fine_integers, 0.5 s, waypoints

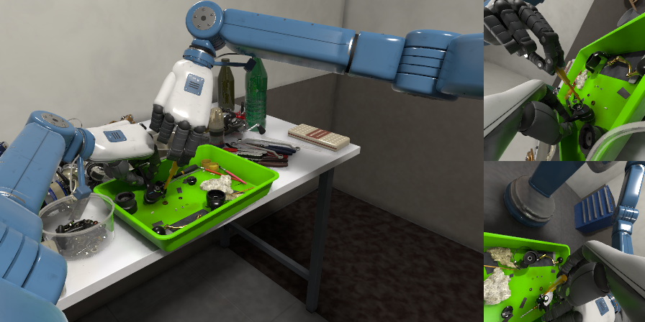R 845 -197 142, 40 16 -90, -74 64 -21, 0, tips 21 53 176, 33 81 178, 8 66 172, -14 61 80, -31 59 72. L 959 -167 51, 39 -38 -84, 19 93 -32, 0, tips 24 -53 176, 25 -80 177, 9 -64 89, -14 -61 79, -31 -59 73. Camera 205 203 492, 66 -61 -44, -68 -74 0
84504,-19666,14228,-11725,24286,-345,0,2129,5321,17614,3321,8099,17798,816,6551,17228,-1423,6075,7969,-3112,5927,7231,95888,-16656,5142,1660,26528,-5060,0,2392,-5346,17613,2496,-8012,17749,944,-6446,8936,-1431,-6084,7938,-3115,-5940,7261

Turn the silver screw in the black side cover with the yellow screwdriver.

84293,-19390,13518,-16124,21780,-2032,0,2651,7202,17011,2909,6075,16993,810,6488,17193,-1490,6043,7989,-3051,5925,7230,95789,-16644,4447,1688,26570,-4988,0,2825,-7650,16798,2774,-5435,16639,939,-6453,8935,-1485,-6069,7921,-3056,-5932,7275
